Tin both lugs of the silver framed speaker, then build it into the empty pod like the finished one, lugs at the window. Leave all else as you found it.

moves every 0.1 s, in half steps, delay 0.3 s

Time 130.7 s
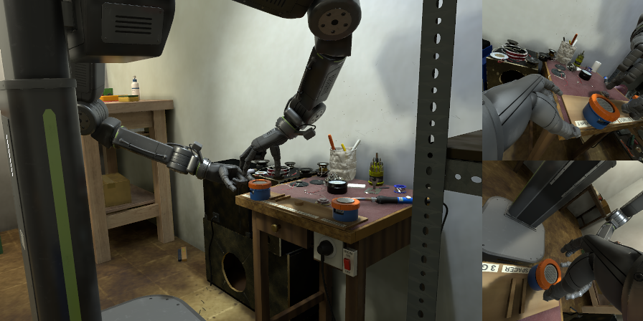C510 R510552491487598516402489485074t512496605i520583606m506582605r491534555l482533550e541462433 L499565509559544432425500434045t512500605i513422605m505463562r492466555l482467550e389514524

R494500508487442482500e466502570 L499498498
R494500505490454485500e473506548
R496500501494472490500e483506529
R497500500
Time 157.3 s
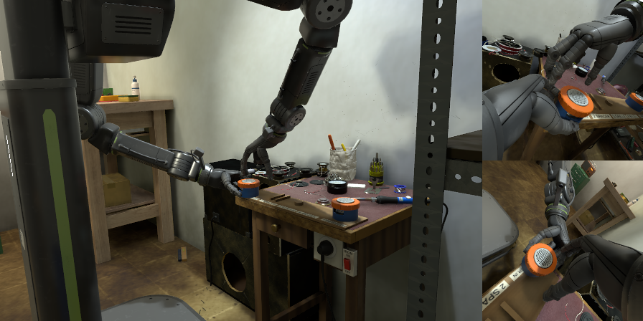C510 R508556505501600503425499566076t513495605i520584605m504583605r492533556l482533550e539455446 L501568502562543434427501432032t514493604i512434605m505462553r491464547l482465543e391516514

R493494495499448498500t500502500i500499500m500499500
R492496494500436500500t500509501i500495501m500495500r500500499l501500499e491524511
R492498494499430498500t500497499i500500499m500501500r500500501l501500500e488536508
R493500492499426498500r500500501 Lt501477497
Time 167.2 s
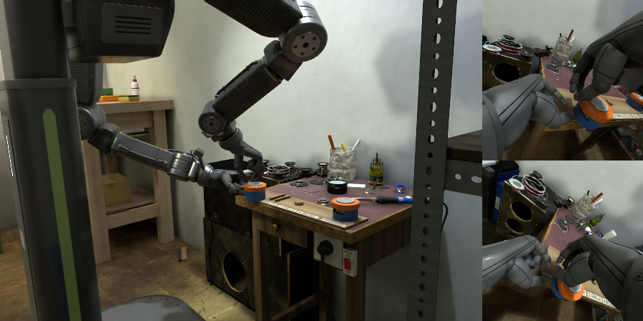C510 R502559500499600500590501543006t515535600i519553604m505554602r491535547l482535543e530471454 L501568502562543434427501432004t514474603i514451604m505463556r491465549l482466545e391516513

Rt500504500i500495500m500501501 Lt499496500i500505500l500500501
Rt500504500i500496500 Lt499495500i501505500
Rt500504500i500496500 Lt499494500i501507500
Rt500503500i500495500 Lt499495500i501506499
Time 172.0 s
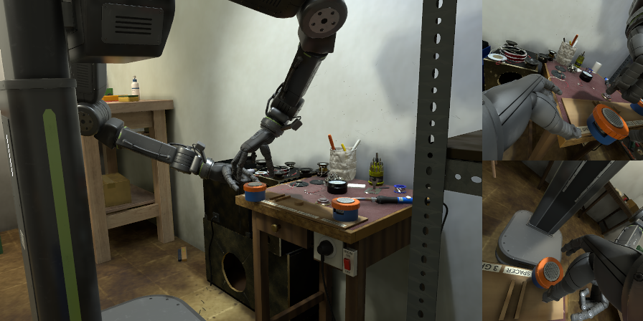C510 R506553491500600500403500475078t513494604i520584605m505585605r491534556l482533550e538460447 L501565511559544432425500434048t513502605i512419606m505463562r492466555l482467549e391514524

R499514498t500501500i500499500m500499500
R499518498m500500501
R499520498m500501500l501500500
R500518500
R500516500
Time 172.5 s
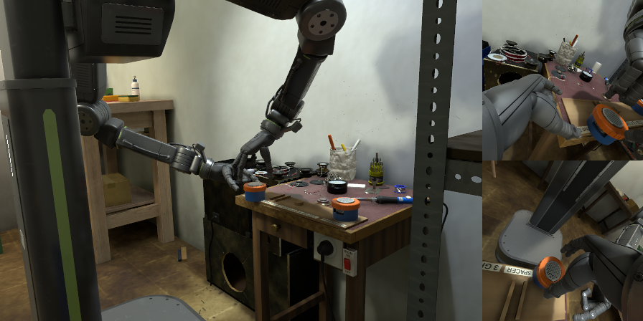C510 R506555491500600500403500476072t513498605i520582606m505582605r491534555l482533550e537461447 L501565511559544432425500434048t513502605i512419606m505463562r492466555l482467549e391514524

R497514500
R499512498
R499510498
hold
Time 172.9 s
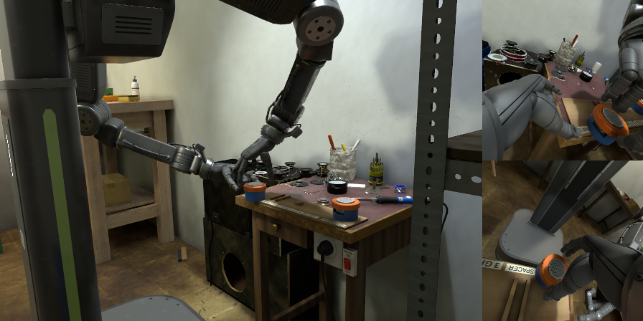C510 R506559491499600500403499476074t513496604i520583605m505583605r491534555l482533550e536463448 L501565511559544432425500434048t513502605i512419606m505463562r492466555l482467549e391514524

hold
hold
Rt500505500i500495500m500495500
hold
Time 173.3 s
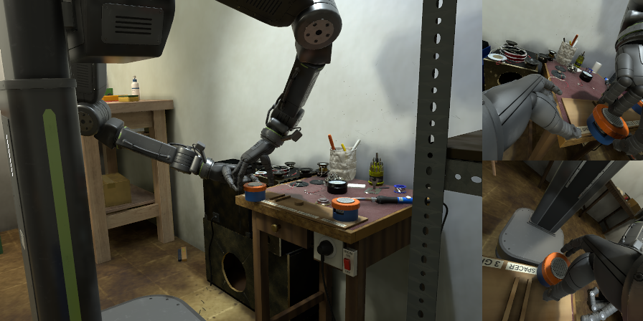C510 R506560491500600500403500476074t513496604i520583605m505583605r491534555l482533550e536465448 L501565511559544432425500434048t513502605i512419606m505463562r492466555l482467549e391514524

Rt500505500i500495500m500495500
Rt500505500i500495500m500495500
Rt500505500i500495500m500495500
Rt500505500i500495500m500495500
Rt500505500i500499500m500495500
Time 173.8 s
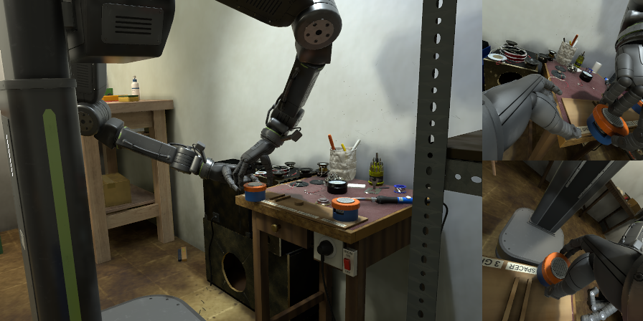C510 R506560491500600500403500476063t513501605i520577605m505577605r491534555l482533550e536465448 L501565511559544432425500434048t513502605i512419606m505463562r492466555l482467549e391514524

Rt500503500i500498500m500499500
Rt500510500i499495500m500496499r500500499l500500499
Rt500517499i499491500m500493499r500500497l500500498
Rt501519499i499490500m500491499
Rt501519498i499489500m500490499l501500498
Rt501519498r500500498l501501498
Rr500500498
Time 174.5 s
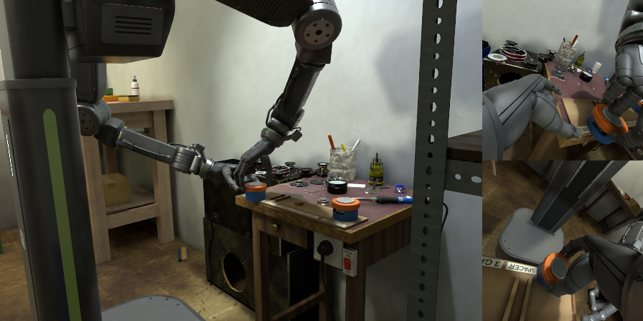C510 R506560491500600500403500476054t513506605i520573605m505573605r491534554l482533549e536465448 L501565511559544432425500434048t513502605i512419606m505463562r492466555l482467549e391514524

Rr500500498l500500498
hold
R500498500t502528495i499485498m500486497r500501498l500500498
R503498503t502531494i499484498m500485497r500501498
R507496508t502531494i498483498m500484497l500501499
R509496511r500501498l500501499
R509496516
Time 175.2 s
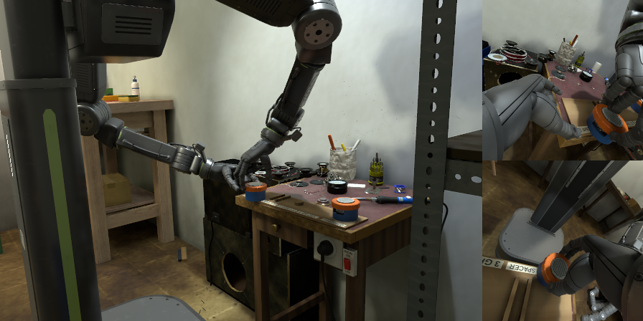C510 R506560491500600500403500476053t513507605i520572606m505572605r492534550l482533545e536465448 L501565511559544432425500434048t513502605i512419606m505463562r492466555l482467549e391514524

R506496522t502532493r500501499l500501499
R501496528
R495496534e485516516
R493498535e482524516 L500500497
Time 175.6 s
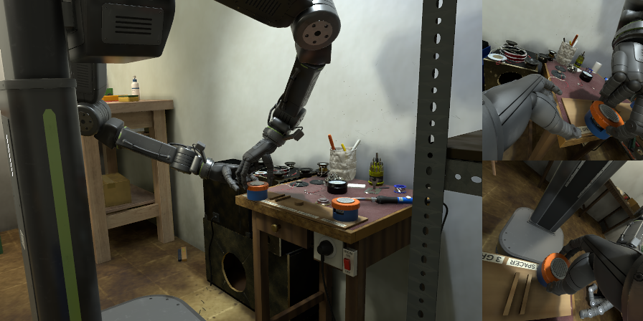C510 R508560493499600500403499476052t513507605i520572605m505572605r492535547l482534543e535465449 L501565511559544432425500434048t513502605i512419606m505463562r492466555l482467549e391514524

R492498536e479530513 L503500495
R494498532e481526514 L506502489
R496498525 L509502486t500492501i500507501m500500499
R498500515 L511504482t500498500i500501500m499500500
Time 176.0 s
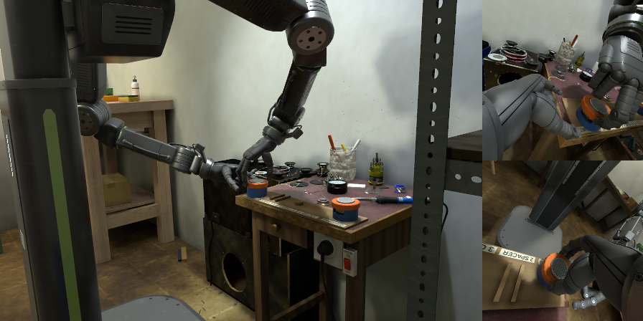C510 R507560499499600500403499475052t513507605i520572605m505572605r492535547l482535543e533468452 L501565511559544432425500434048t513502605i512419606m505463562r492466555l482467549e391514524

L513504481t500495501i500504501
R498500501 L514504480t500484500i501515501m500500498r500500498l500500499
L514504482t500501500i500498500m501500500r500500501l500501501
L514504482t501493500i501506500m501500499r500500499l501500500
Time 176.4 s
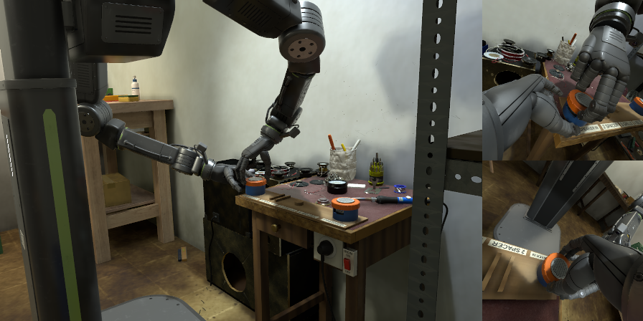C510 R507560504499600500403499476052t513507605i520572605m505572605r492535547l482535543e530471454 L503566509559543432425500434042t513498605i512423606m505463562r492466555l482467549e393515522

L511504485t501484498i501515498m500500497r500500498l501500498
L506502489t502476496i502524497m500500497
R499498498 Lt501481497i501517498m500500497r500500498
Lt501485498i501512498m500500497r500500498l500500498
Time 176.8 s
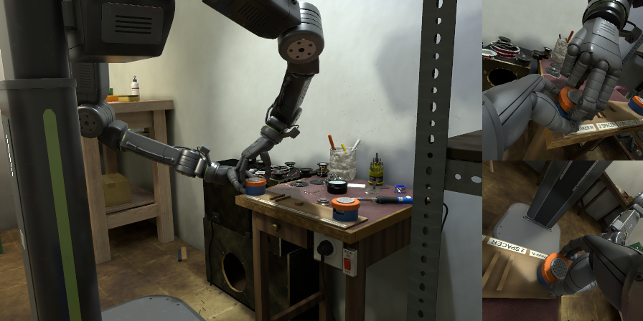C510 R507560504500600500403500476052t513507605i520572605m505572605r492535547l482535543e529471455 L505567506559543432425500434035t513493606i513427607m506463561r492466555l482467550e395516520

L502500496t500491499i500507499r500500498
Lt501483498i501516498m500500497r500500498l500500498
Lt501474495i502524496r500500498l500500498
Li502525496r500500498
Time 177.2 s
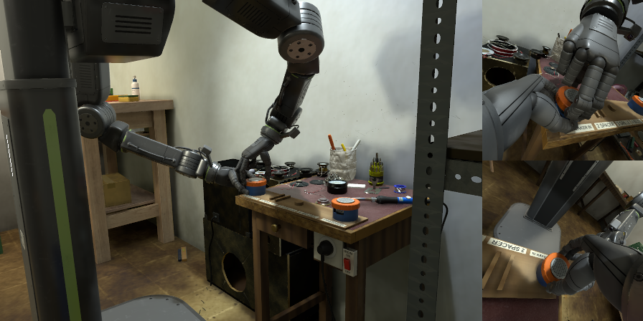C510 R507560504500600500403500476052t513507605i520572605m505572605r492535547l482535543e529471454 L506567505559544432425500434031t513491605i513430606m506463557r492466552l482467547e396516519

Lt502469492i503530493m500499499r500499498l500499498
Li503530492m500499499
Lm500499499
Lr499499499l500499499
hold
R497498500500504500500
R497498500500512500500
R499498498500522500500
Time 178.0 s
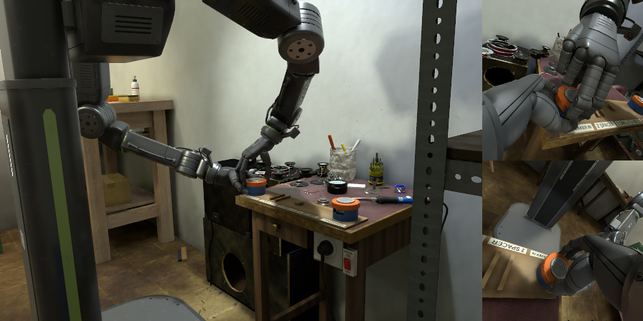C510 R507560504500600500403500475052t513507605i521572605m505572605r492535547l482535543e529471454 L506567505559544432425500434031t513490605i513431606m505462553r492465548l482465543e396516519

R499498498500528500500
R499498498500532500500
R498498501500532500500
R498498501500532500500t507532494r500501500
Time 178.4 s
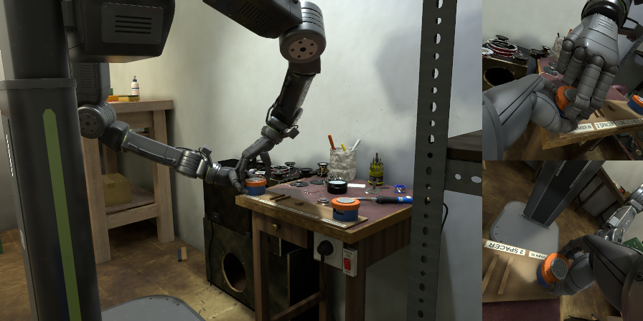C510 R507560504500600500401500483052t511507604i521572605m506572605r492535547l482535543e530471453 L506567505559544432425500434031t512490605i513431605m505462553r491465547l482465543e396516519

R498498501501530502500t510532494
R498498501501522502500
R498498501501514502500
Rt512532494
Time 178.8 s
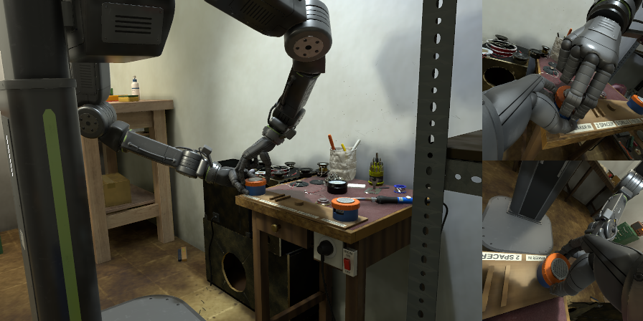C510 R507560504500600499400500500052t507507604i521571605m506572605r492536547l482535543e532471450 L506567505559544432424500435031t512490604i513431606m505462553r491465547l482465543e396516520

hold
Rt514532493
Lt505469492i502529493r500499499
R500498500500498500500
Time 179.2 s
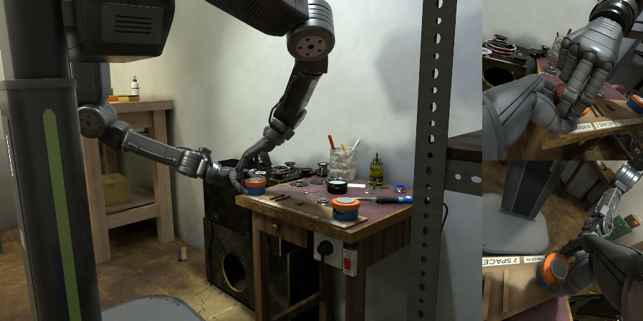C510 R507560504499600500400499507051t508507604i522571605m507571605r492536547l482535543e533471448 L506567504558544432424500435031t511490604i513431606m505462553r491465547l482465543e397516520

R499498498500488500500t514532493i496484498m498485497
R499498498500480500500
R499498498502474499500
R499500498500478500500t506517499i498492500m500493499
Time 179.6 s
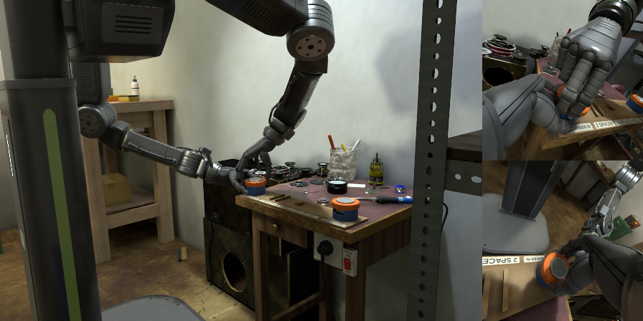C510 R507560504499600500400499506052t510507604i522571605m506571605r492536547l482535543e533471448 L506567504558544431424500435031t511490604i513431606m505462553r491464547l482465543e397516520

R499500498500486500500t497500500i501500500m501501500
R499500498500494500500t497499500i501501500m501502500
Rt498499500i501501500m501502500
Ri500502500m500502500
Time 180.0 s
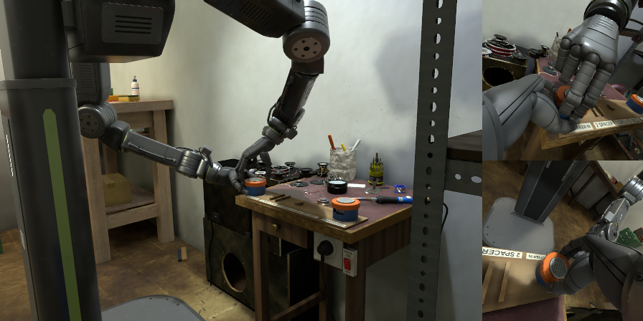C510 R507560504500600500400500491053t513506605i520572605m505571605r492536547l482535543e532471451 L506567504559544432424500435031t512490604i512431605m505462553r491464547l482465542e397516520

Rt500499500i500503500m500503500
R500496500t501493499i500508500m500508500r500498502l500499503
R500494500t502493500i499506500m500506500r500499503
R500488500t502496500i499503500r500498506l501499505 Lt502484498i502515498
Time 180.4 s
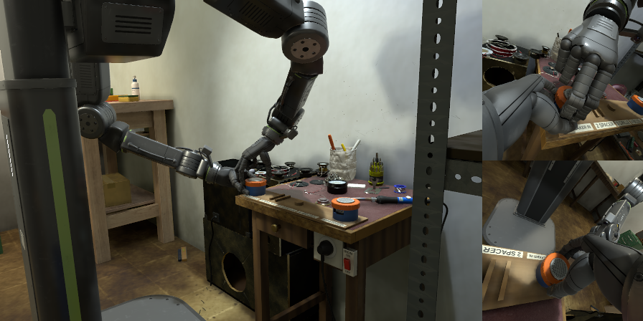C510 R507560504500600500401500489058t510503604i521574605m506574605r492536547l482535543e531471451 L506567504559544432425501434031t513490604i512431605m505462553r491464547l482465542e396516519

R499480498t501500501m499501500 Lt499500500i500501500
R499472498t501502500r500500503l500500502 Lt500501500i500499500
R499468498r500500502l500500501 Lt500501500i500499500
R502466493501508502500r500500502l500500501 Lt501501500i500498500
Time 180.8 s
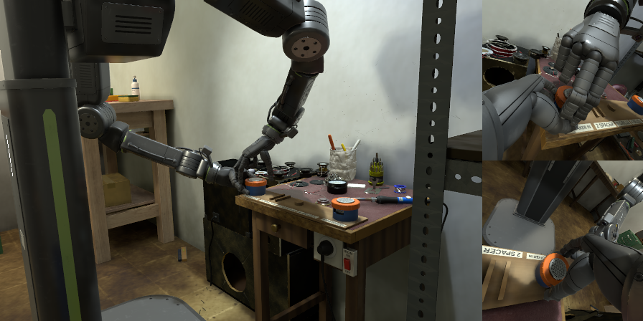C510 R507559504500600500401500489070t512497604i520580606m506580606r492534552l482534547e532471451 L506567504559544432425501434032t513491604i512430605m505462553r491464547l482465542e396516519

R508466488501520504500 Lt501502500i500498500
R513468481502534509500 Lt500509500i500492500m500501503r500501503l500501503
R517470474504546510500l500500501 Lt500512500i501488500m500500505
R520474469505552512500 L498498501t500509500i501491500m500500505r500502506l501502505
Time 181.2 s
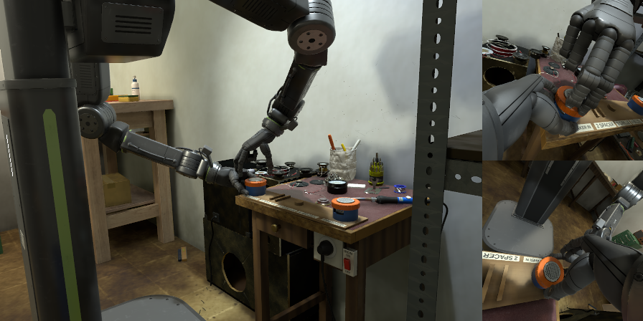C510 R507554503499600501400500492068t513499604i520580606m505580606r492534555l482534549e534467450 L506567504559544432425500434036t513493604i512428605m505462553r491464547l482465542e396516519

R521474466506556513500l500499501 L495498504i501498500m500500505r500500503l500500503
R521476466506558513500 L488496511t499500500i500501500m500501504r500500502l500500503
R519474467508558515500 L482494519t500499500m500501503r500500502
R519474467506558513500 L476492527501500502500
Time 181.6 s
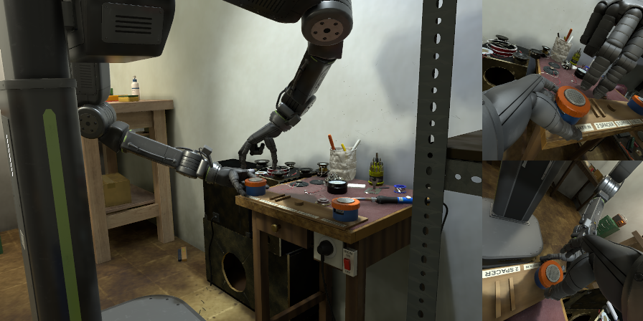C510 R510549499494600504402494518068t513499604i520580606m505580606r492534555l482534550e539464438 L506567505559544432425500434053t513505604i513416605m505462558r491466552l482467547e396516519

R521474466506558513500 L473490529m500500501r500500502
R521476466506558513500 L474480531504502505500l501500501
R521476466508556515500 L474468531509504508500r500500501
R519476470506552513500 L475456530515506511500
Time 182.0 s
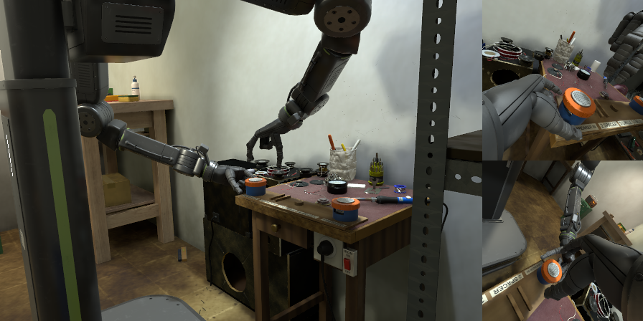C510 R513544494489599511415485550068t513499604i520580606m505580606r492534555l482533550e543463422 L503566508559544433425500434051t513504604i513417605m505464562r492466554l481466549e394515522

R517478474505546512500 L474452528518506514500l500501501
R511484482504534507500 L473454527517506517500
R505492488 L474460525516506515500
R500496494501508502500 L480472520512504511500
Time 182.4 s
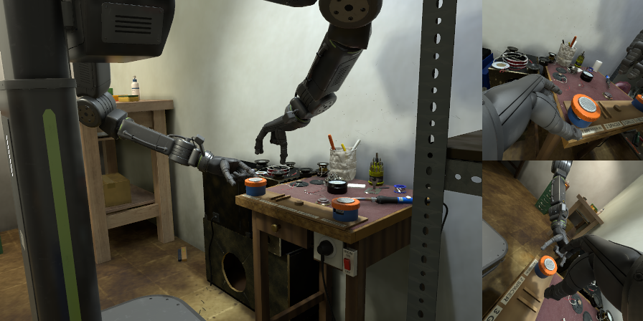C510 R517540489486597519437477574068t513499604i520580606m505580606r492534555l482533550e542461406 L499561513555551434423501436051t513504604i513417605m505463562r492466555l482467550e391509537

L488484511
L495492504503502503500
hold
hold
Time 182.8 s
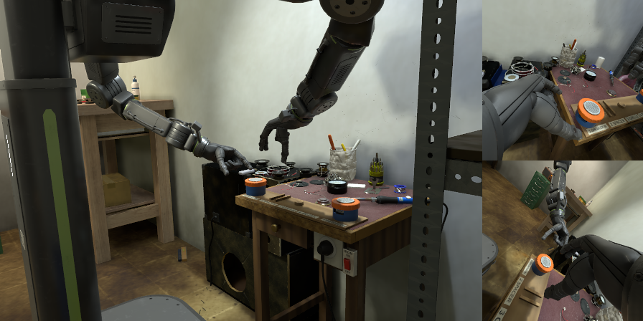C510 R518539487486597522447474581068t513499604i520580606m505580606r492534555l482533550e541460400 L495555517550561438422500438051t513504604i513417605m505463562r492466555l482467550e394496556

hold
hold
hold
hold
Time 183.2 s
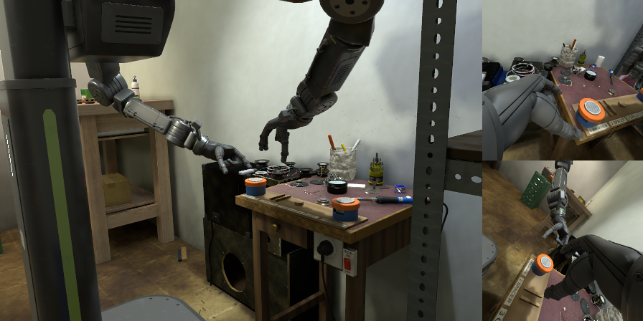C510 R518539487486597522447474581068t513499604i520580606m505580606r492534555l482533550e541460400 L495555518548562438421500438051t513504604i513417605m505463562r492466555l482467550e395494558

L499500498
hold
hold
hold
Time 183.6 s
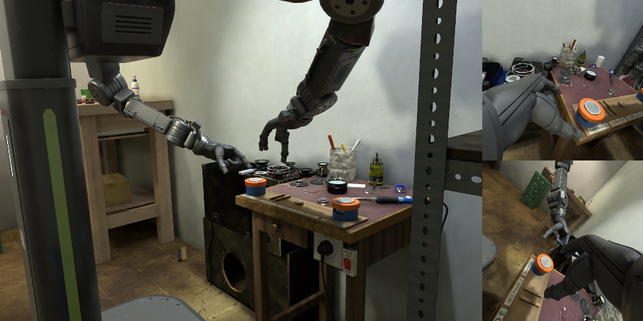C510 R518539487486597522447474581068t513499604i520580606m505580606r492534555l482533550e541460400 L495555518548562438421500438051t513504604i513417605m505463562r492466555l482467550e395494558

hold
hold
hold
hold
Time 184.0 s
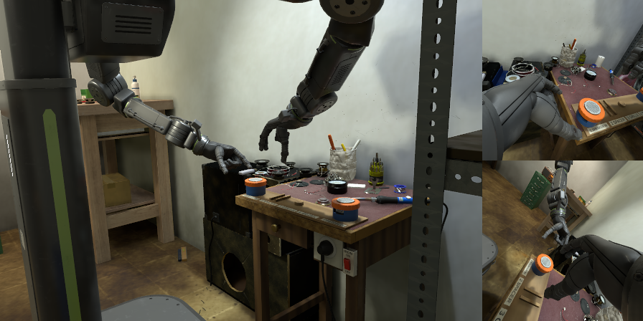C510 R518539487486597522447474581068t513499604i520580606m505580606r492534555l482533550e541460400 L495555518548562438421500438051t513504604i513417605m505463562r492466555l482467550e395494558

done
